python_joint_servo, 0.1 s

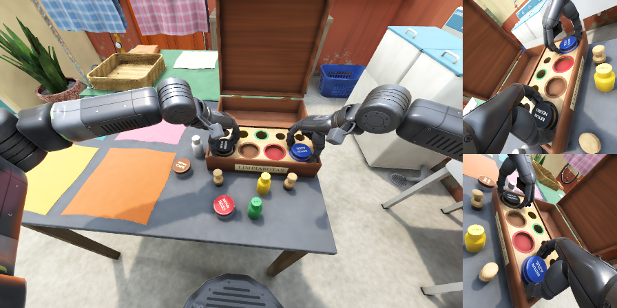R joints 99 55 -92 110 81 -53 16, 515 -167 882, 0 0 -100, 75 66 0, 61, tips 15 9 124, 24 85 125, 7 85 125, -10 40 66, -21 39 59. L joints 96 40 -88 108 71 -58 30, 515 65 879, 0 0 -100, -74 67 0, 62, tips 15 -8 124, 24 -85 125, 6 -85 126, -10 -40 66, -21 -39 59. Torso joints 202. Base. Head 5 42. Camera 144 7 1283, 64 6 -77, 9 -100 -1
right.servo_j([1.733, 0.968, -1.597, 1.915, 1.419, -0.931, 0.274])
right.gripper.move(0.061)
right.move_thumb(0.015, 0.009, 0.124)
right.move_index(0.024, 0.085, 0.125)
right.move_middle(0.007, 0.085, 0.125)
right.move_ring(-0.010, 0.040, 0.066)
right.move_little(-0.021, 0.039, 0.059)
left.servo_j([1.683, 0.700, -1.541, 1.882, 1.244, -1.015, 0.527])
left.gripper.move(0.062)
left.move_thumb(0.015, -0.008, 0.124)
left.move_index(0.024, -0.085, 0.125)
left.move_middle(0.006, -0.085, 0.126)
left.move_ring(-0.010, -0.040, 0.066)
left.move_little(-0.021, -0.039, 0.059)
torso.move(0.202)
base.move(0.000, 0.000, 0.000)
head.move(0.086, 0.735)

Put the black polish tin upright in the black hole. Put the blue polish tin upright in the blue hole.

right.servo_j([1.753, 0.966, -1.581, 1.912, 1.445, -0.958, 0.268])
right.move_index(0.023, 0.085, 0.125)
right.move_little(-0.021, 0.039, 0.060)
left.servo_j([1.710, 0.700, -1.534, 1.881, 1.275, -1.033, 0.521])
left.gripper.move(0.064)
left.move_thumb(0.015, -0.006, 0.123)
left.move_middle(0.006, -0.085, 0.125)
left.move_little(-0.021, -0.039, 0.060)
